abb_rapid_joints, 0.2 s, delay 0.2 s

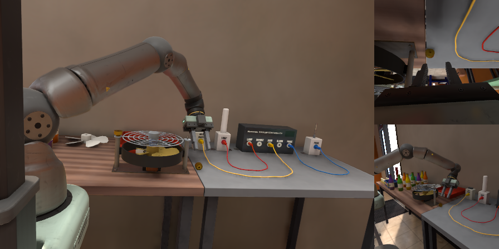R joints 45 61 16 58 -40 94 -36, 446 -439 876, -62 -11 -78, 19 -98 -1, 40. Torso joints 475. Base. Camera -460 -207 1130, 97 -18 -18, -17 -98 9
MoveAbsJ [45.0,60.6,16.4,58.1,-39.7,94.5,-35.6], vmax, fine, tool0;
g_MoveTo 40.0;
Set_torso [475.1];
Set_base [0.0,0.0,0.0];

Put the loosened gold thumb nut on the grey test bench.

MoveAbsJ [42.7,69.4,13.5,47.4,-35.6,104.3,-27.7], vmax, fine, tool0;
Set_base [0.0,0.2,0.0];
